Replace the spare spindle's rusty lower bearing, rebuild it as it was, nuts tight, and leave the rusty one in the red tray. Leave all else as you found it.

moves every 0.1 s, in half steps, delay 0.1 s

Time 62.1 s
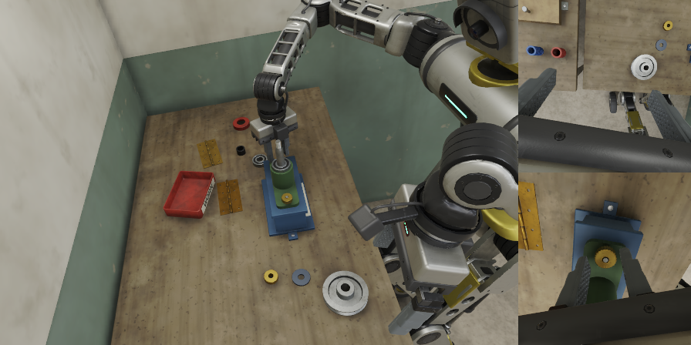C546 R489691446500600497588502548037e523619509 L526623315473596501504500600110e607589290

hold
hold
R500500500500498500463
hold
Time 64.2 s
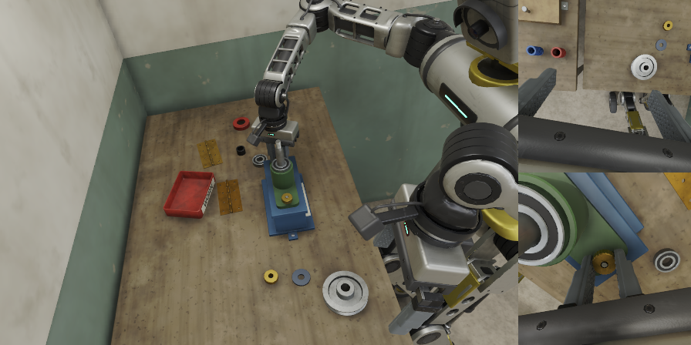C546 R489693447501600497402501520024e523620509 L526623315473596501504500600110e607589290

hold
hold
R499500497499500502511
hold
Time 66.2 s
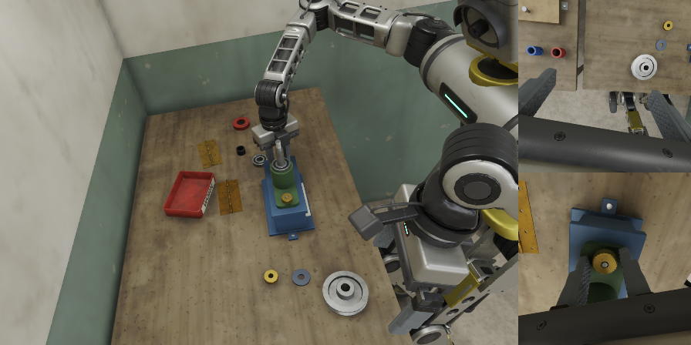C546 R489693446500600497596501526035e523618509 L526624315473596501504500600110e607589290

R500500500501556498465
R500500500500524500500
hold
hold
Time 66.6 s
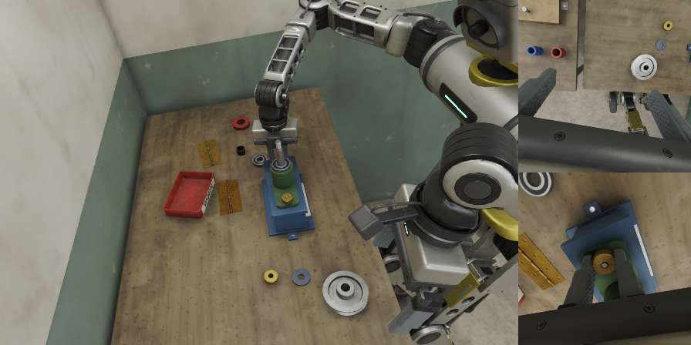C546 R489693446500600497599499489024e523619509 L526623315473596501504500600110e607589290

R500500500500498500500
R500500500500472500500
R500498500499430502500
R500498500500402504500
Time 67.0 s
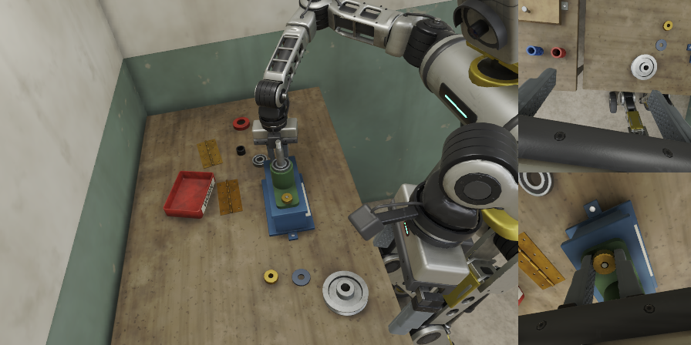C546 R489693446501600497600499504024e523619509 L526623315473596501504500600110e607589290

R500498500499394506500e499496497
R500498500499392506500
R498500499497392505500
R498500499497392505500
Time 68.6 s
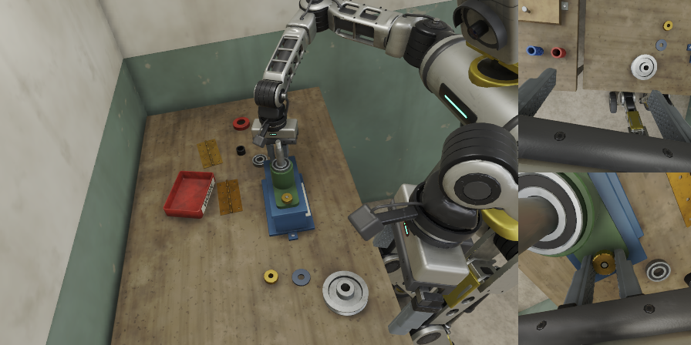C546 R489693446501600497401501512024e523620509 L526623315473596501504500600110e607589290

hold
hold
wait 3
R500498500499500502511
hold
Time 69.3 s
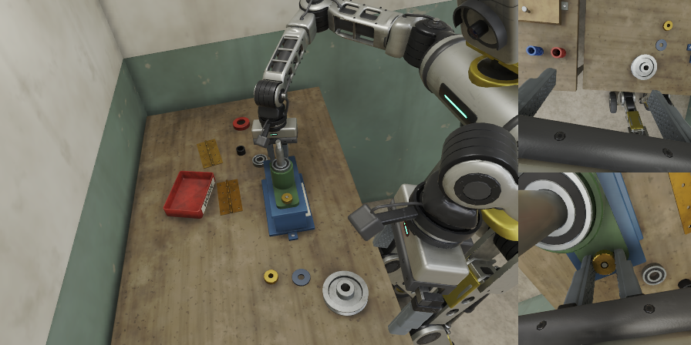C546 R489693446501600496401501510033e523620510 L526623315473596501504500600110e607589290

hold
hold
R500500500500512500500
R500500500501554498500
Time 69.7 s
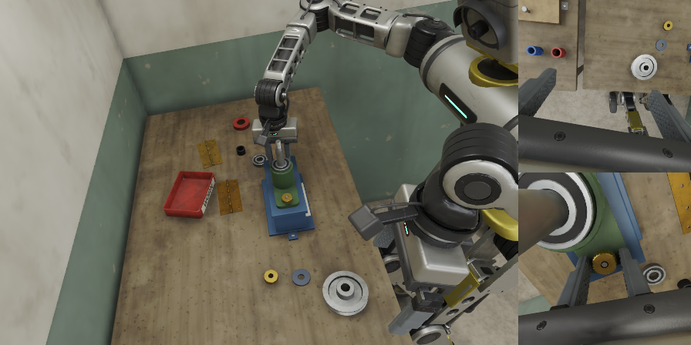C546 R489693446500600496401501513035e523620510 L526624315473596501504500600110e607589290

R500500500502596496500e497494496
R500500500500616496500
R500500500500620496500
R502500501500620496500e499496497
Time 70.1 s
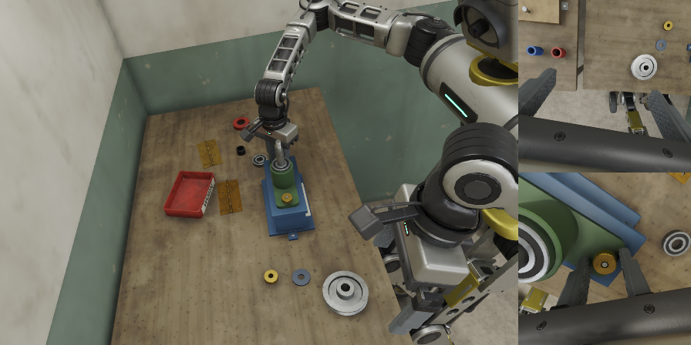C546 R489693446500600496438503579035e523620510 L526624315473596501504500600110e607589290

R500500500500620496500
R501500498500620496500
R500500500500620496500
R500500500500620496500e499494497
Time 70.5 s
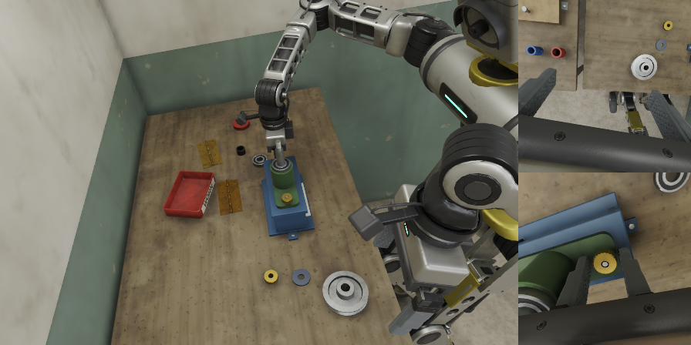C546 R489693446500600496521504598035e523620510 L526623315473596501504500600110e607589290

R500500500501620494500
R500500500501620494500
R500500500500620496500
R500500500502620496500e500494500
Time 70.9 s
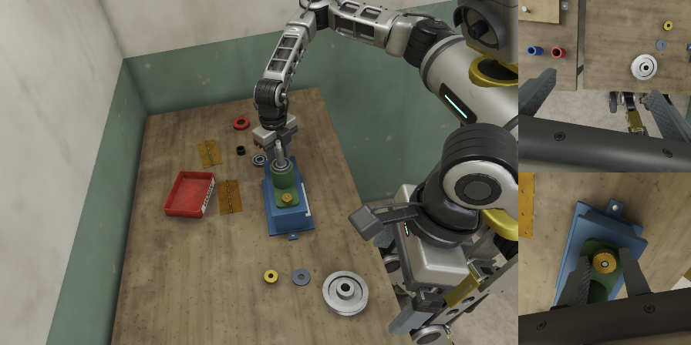C546 R489693446500600496589501546035e523619509 L526623315473596501504500600110e607589290

R500500500502610496500
R500500500501576498500
R500500500499538497465
R500500500498514499500
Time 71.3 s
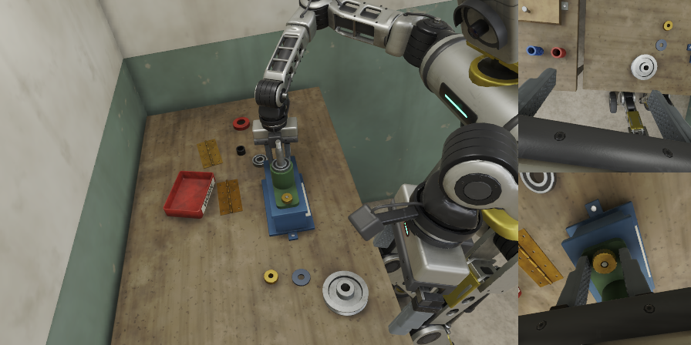C546 R489693446500600497600499491030e523618509 L526623315473596501504500600110e607589290

hold
hold
R500500500500488500500
R500500500501452503500
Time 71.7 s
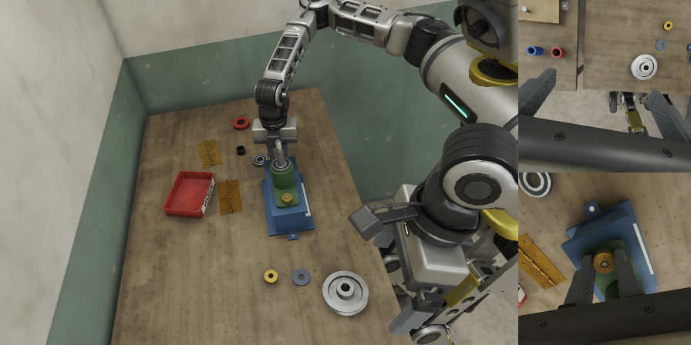C546 R489693446500600496600499492024e523619509 L526623315473596501504500600110e607589290

R500500500501414503500
R500500500500396504500e500498500
R500500500499392506500
R500500500499392506500
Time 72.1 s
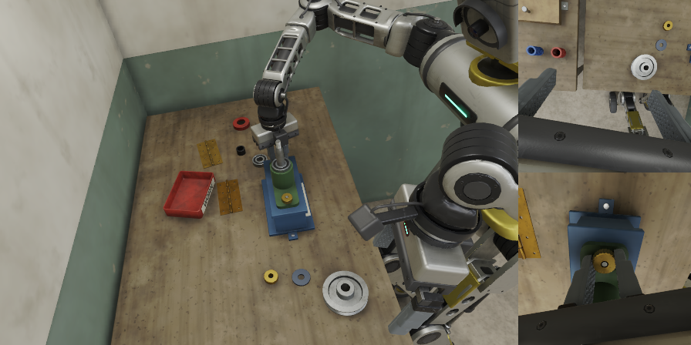C546 R489693446502600497582500557024e523619509 L526623315473596501504500600110e607589290

R500500500497392505500
R500500500497392505500e502498501
R500500500496392507500
R500500500496394507500
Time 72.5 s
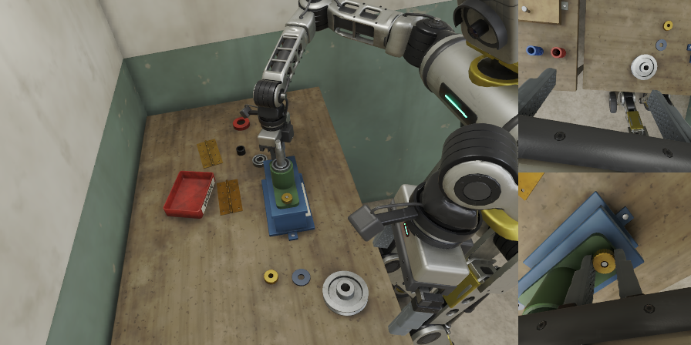C546 R489693447502600497518503598024e523619509 L526624315473596501504500600110e607589290

R500500500498390508500
R501500498497392505500
R501500498498392504500e503496504
R501500498496392503500
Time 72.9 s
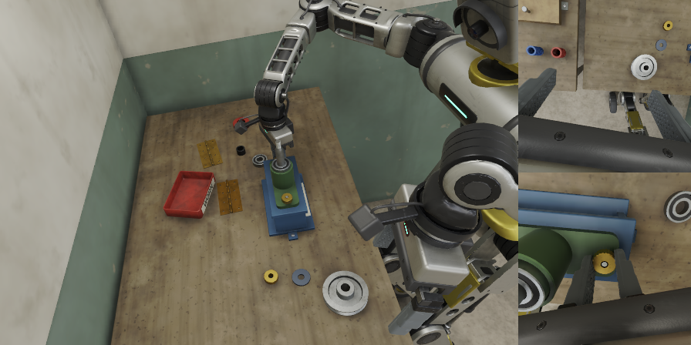C546 R489693447501600497444503582024e523620509 L526623315473596501504500600110e607589290

R501500498497390505500
R500500500498392504500
R501500498498402504500
R501500498498442504500
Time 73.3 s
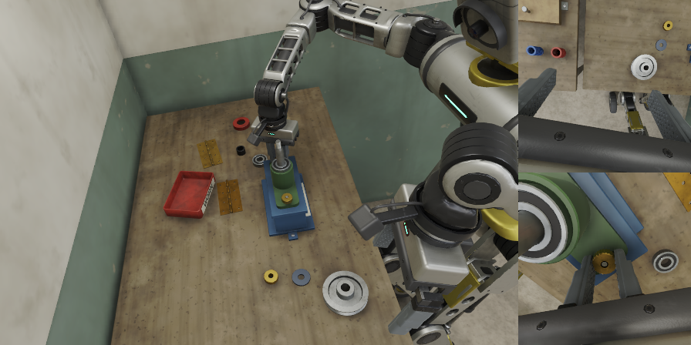C546 R489693447501600497404502527024e523620509 L526623315473596501504500600110e607589290

R501500498499480502500
hold
hold
R501500498499500502511
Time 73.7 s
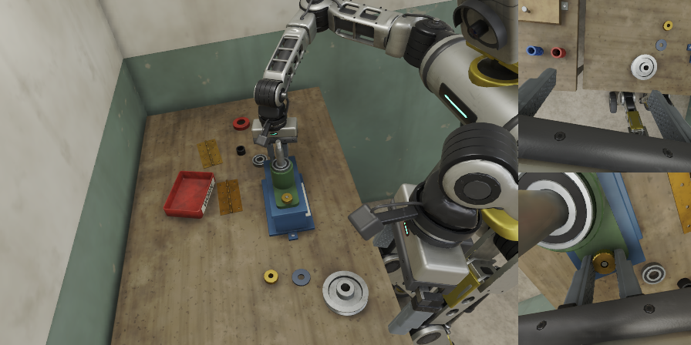C546 R489692447501600497401501511024e523621510 L526623315473596501504500600110e607589290

hold
hold
R499500502
R499500502501512498500
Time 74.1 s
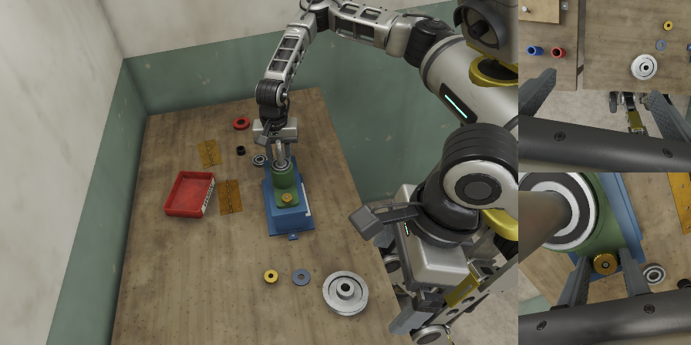C546 R489693446500600497401500510035e523621510 L526623315473596501504500600110e607589290

R500500500499554497500e499492497
R500500500500596496500
R500498500500616496500
R500500500502620496500
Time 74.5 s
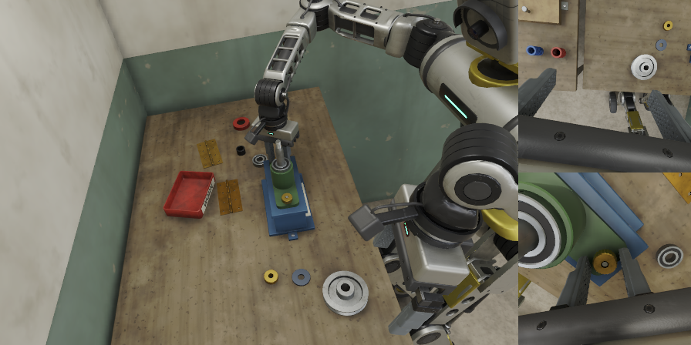C546 R489692446501600496416503554035e523620510 L526624315473596501504500600110e607589290

R500500500502620496500e497498496
R500500500500620496500
R498500499500620496500e499492497
R500502500500620496500
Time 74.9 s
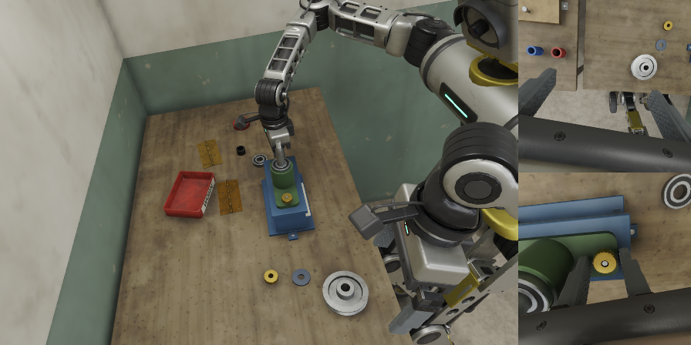C546 R489693447501600496499504600035e523619509 L526624315473596501504500600110e607589290

R500500500500620496500
R500500500500620496500
R500500500502620496500
R500500500502620496500e497492494
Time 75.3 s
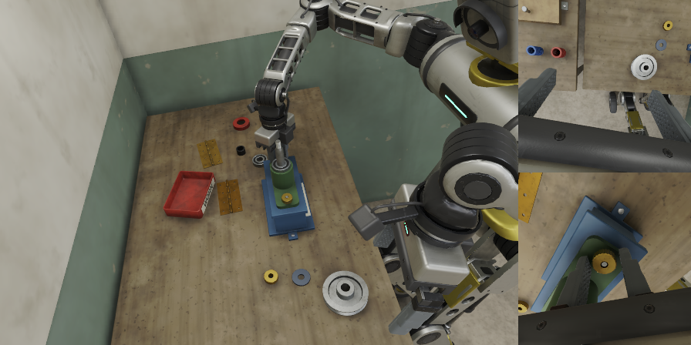C546 R489693446500600496569503573035e523619510 L526623315473596501504500600110e607589290

R500500500500620496500
R498498499500612496500
R500500500500576496500
R500500500499538497465
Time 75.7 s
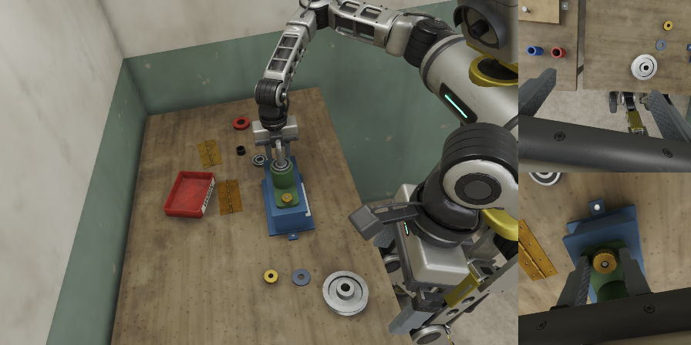C546 R489692446500600497600499495035e523618509 L526623315473596501504500600110e607589290

hold
R500500500
R500500500500500500500
R500500500500490500500
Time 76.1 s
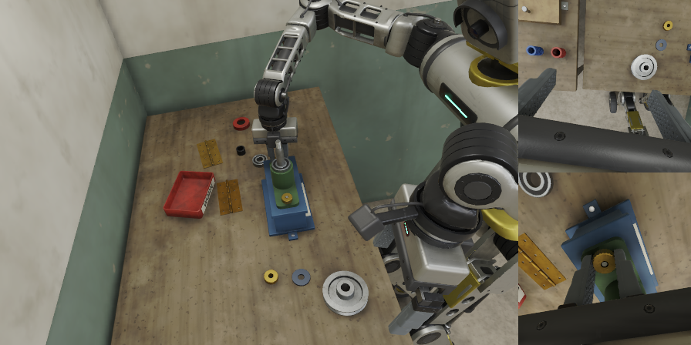C546 R489692446501600496599499489024e523619509 L526623315473596501504500600110e607589290

R500500500501452503500
R500500500500414504500e500496500
R500500500500396504500
R500500500499392506500
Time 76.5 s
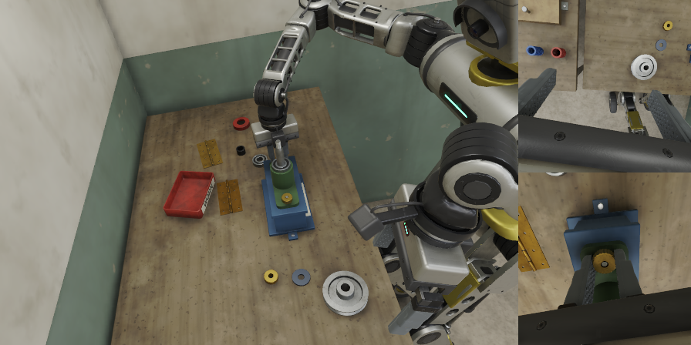C546 R489692446502600497592500540024e523618509 L526623315473596501504500600110e607589290

R500500500499392506500
R500500500497392505500
R500500500497394505500e502498501
R500500500496394507500
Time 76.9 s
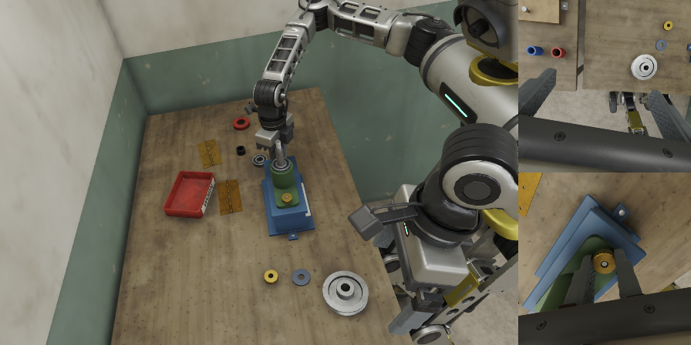C546 R489692447502600498536501593024e522619509 L526624315473596501504500600110e607589290

R500500500495392506500
R500500500498388508500
R500500500497392505500
R501500498497394505500e502498501
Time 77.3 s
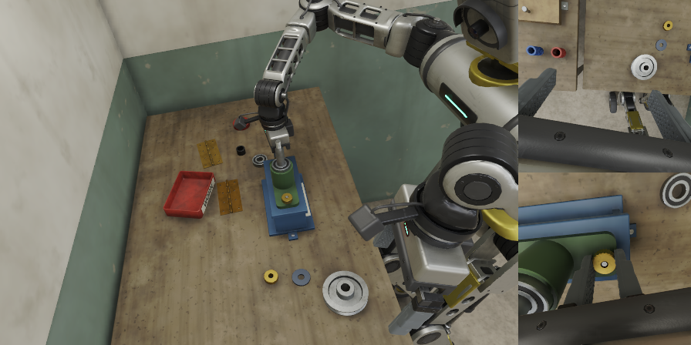C546 R489692447501600497460503591024e523620509 L526623315473596501504500600110e607589290

R501500498498392504500
R501500498497390505500
R500500500498392504500
R500500500498402504500
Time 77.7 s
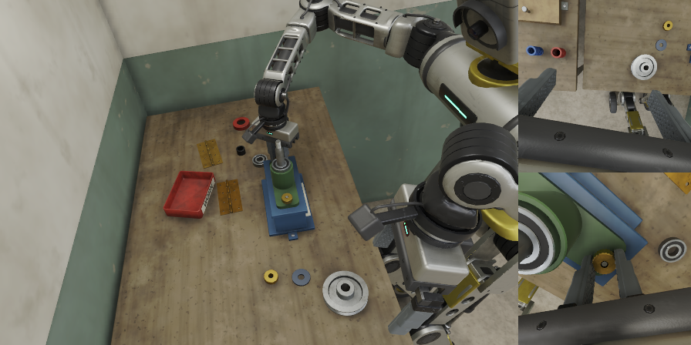C546 R489692447500600497411502545024e523620509 L526623315473596501504500600110e607589290

R501500498499440502500
hold
hold
R501500498499500502511
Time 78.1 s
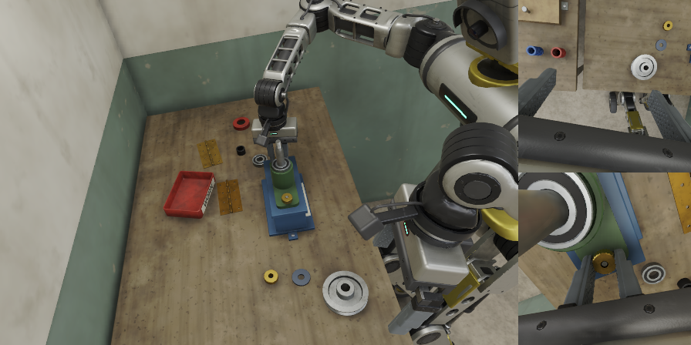C546 R489692447501600497401501510024e523621510 L526623315473596501504500600110e607589290

hold
hold
R499500502501532498500e500492500
R499500502499578497500
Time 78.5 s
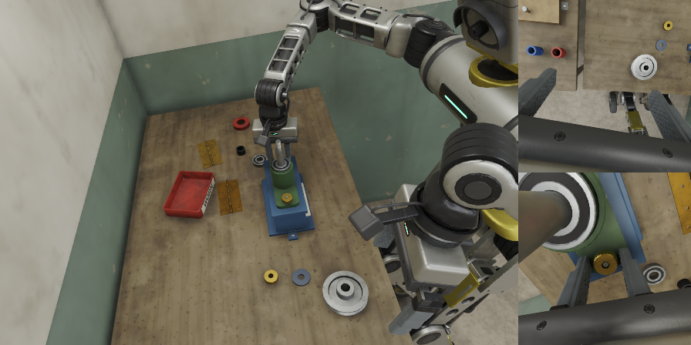C546 R489692446501600497402501518035e523620510 L526623315473596501504500600110e607589290

R498498499499610497500
R500500500500618496500e499494497
R500500500501620494500
R500500500500620496500
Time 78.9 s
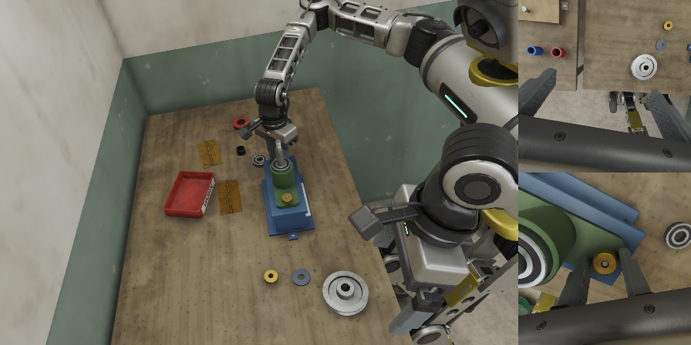C546 R489692446501600496447503585035e523619509 L526624315473596501504500600110e607589290

R500500500502620496500
R500500500502620496500
R500500500500620496500e499492497
R500500500500620496500
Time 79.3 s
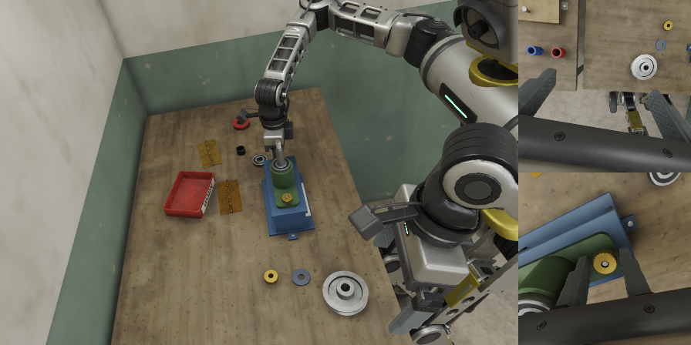C546 R489692447500600497531503595035e523619509 L526623315473596501504500600110e607589290

R500500500500622496500
R500500500500622496500
R500500500500620496500
R500500500500618496500e499492497
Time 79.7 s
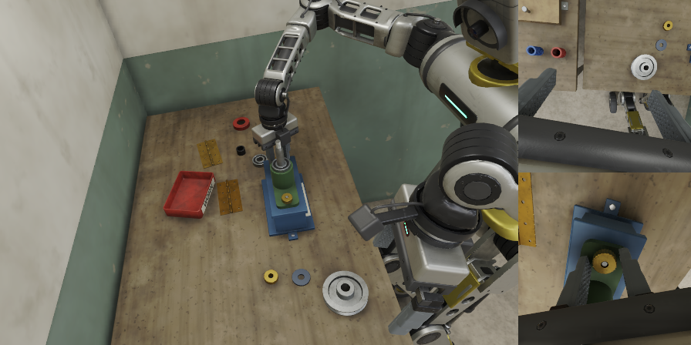C546 R489692446500600496593501536035e523619509 L526623315473596501504500600110e607589290

R500500500500594496500
R500500500501556498465
R500500500501524498500
hold
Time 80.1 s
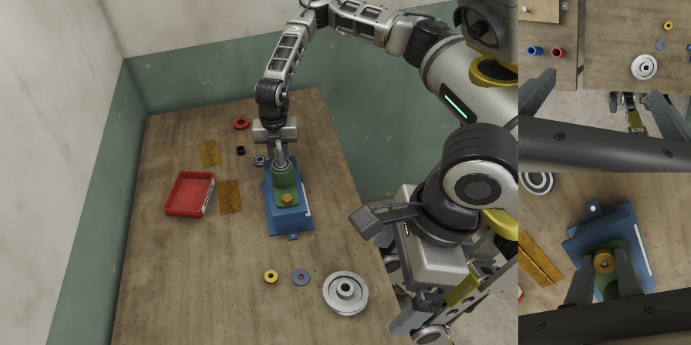C546 R489692446500600497600500491024e523618509 L526623315473596501504500600110e607589290

hold
hold
R500500500500472500500
R500500500499430502500
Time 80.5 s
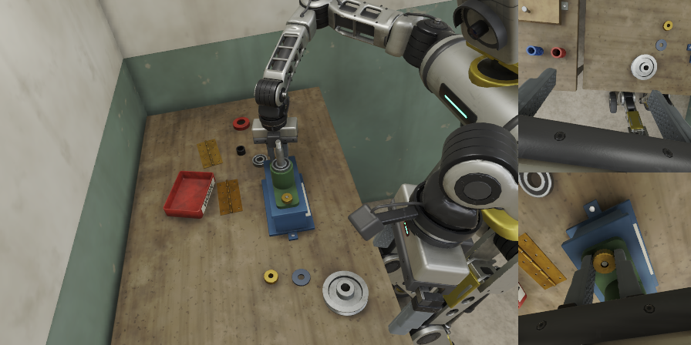C546 R489692446500600497600499497024e523618509 L526623315473596501504500600110e607589290

R500500500500402504500
R500500500500394504500
R500500500499394506500e503498504
R500500500497392505500
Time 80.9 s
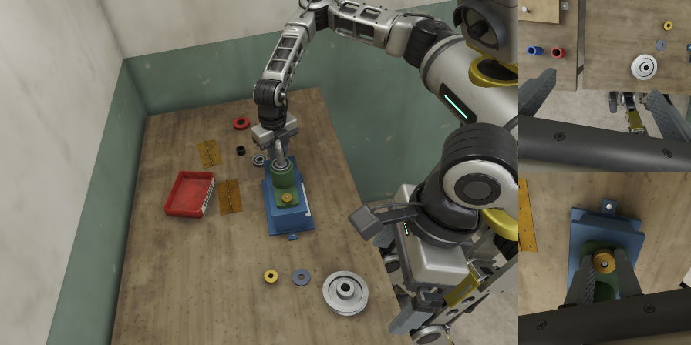C546 R489692446501600497576501565024e523619509 L526623315473596501504500600110e607589290

R500500500497392505500
R500500500497392505500 L500500500
R500500500497392505500e503502504
R501500498496390507500
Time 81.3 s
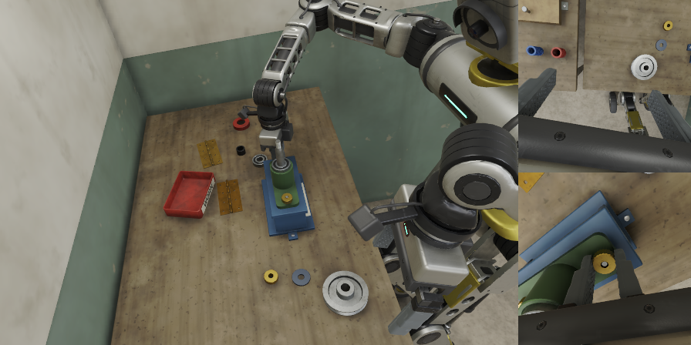C546 R489692447502600498508502600024e523619509 L526623315473596501504500600110e607589290

R500500500496392507500
R501500498497392505500e503502504
R501500498498392504500
R501500498498390504500
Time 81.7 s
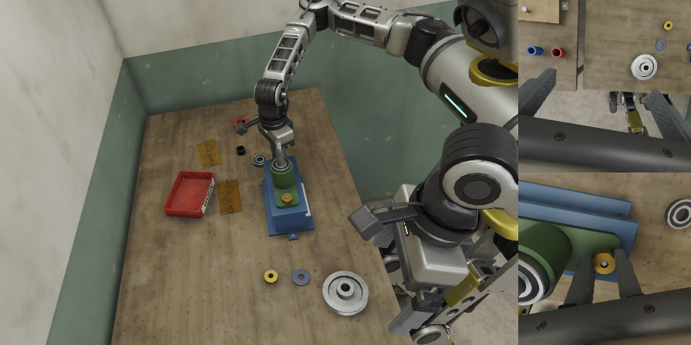C546 R489692447501600497435502576024e523620509 L526623315473596501504500600110e607589290

R500500500498392504500e503500504
R500500500498394504500
R500500500498420504500
R501500498499462502500
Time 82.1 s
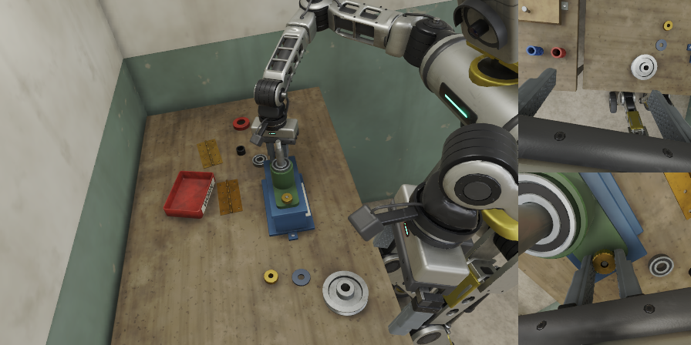C546 R489692447501600497401501515024e523620509 L526624315473596501504500600110e607589290

R501500498499490502500
hold
R500500500499500502511
hold
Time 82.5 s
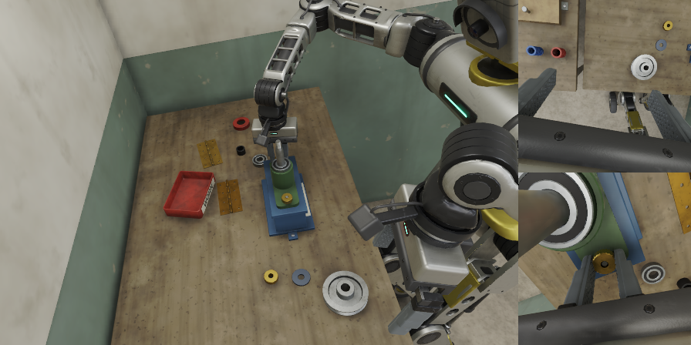C546 R489692447501600497401501510030e523620510 L526623315473596501504500600110e607589290

hold
hold
hold
R500500500501532498500
R500500500500578496500e499492497
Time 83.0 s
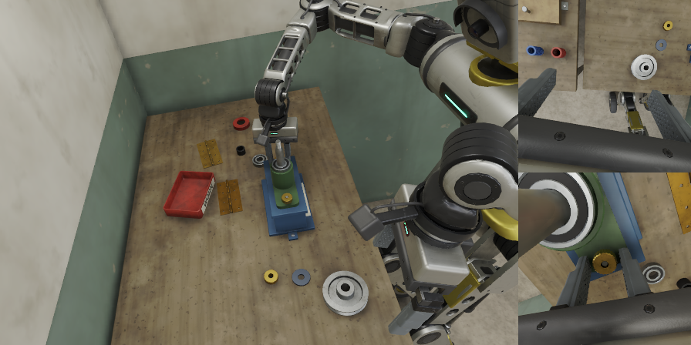C546 R489692447500600497401501512035e523620510 L526623315473596501504500600110e607589290

R500500500500610496500
R498498499500618496500
R501500498500620496500
R500500500502620496500
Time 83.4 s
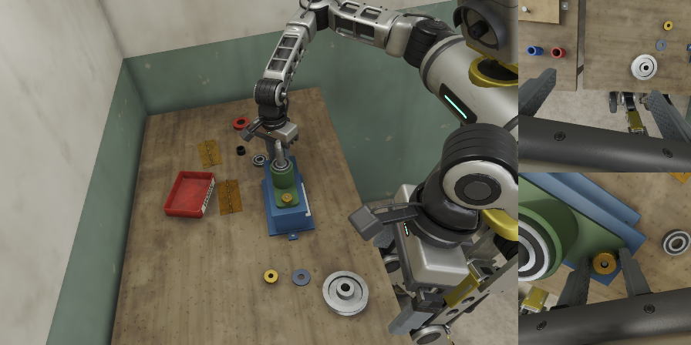C546 R489692446501600496430503571035e523619509 L526623315473596501504500600110e607589290

R502500501502620496500e500496500
R500500500500620496500
R500500500500620496500
R500502500500620496500e499494497
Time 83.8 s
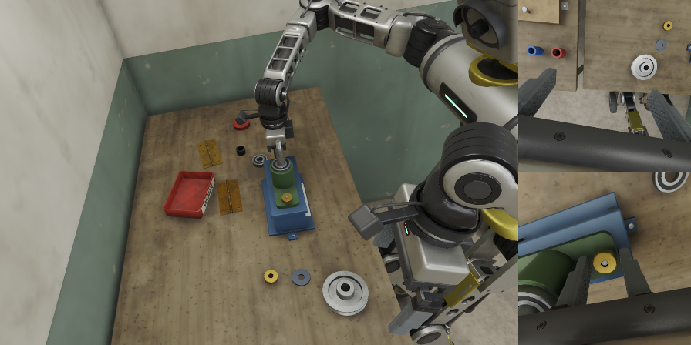C546 R489692446500600496521504598035e523619510 L526623315473596501504500600110e607589290

R500500500500620496500
R500500500500620496500
R500500500501620494500
R500500500501620494500
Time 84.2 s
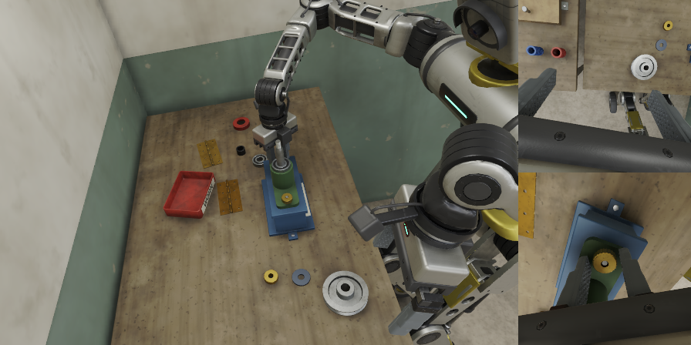C546 R489692446500600496583502556035e523619510 L526623315473596501504500600110e607589290

R500500500502596496500e500492500
R500500500501556498465
R500500500500522500500
R500500500500506500500
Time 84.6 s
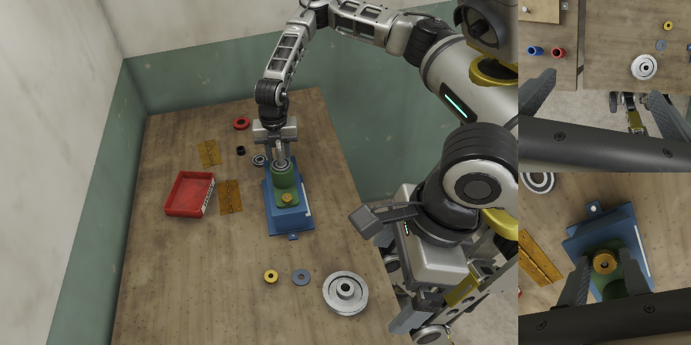C546 R489692446501600497600499491024e523618509 L526623315473596501504500600110e607589290

hold
hold
R500500500499472502500
R500500500499430502500
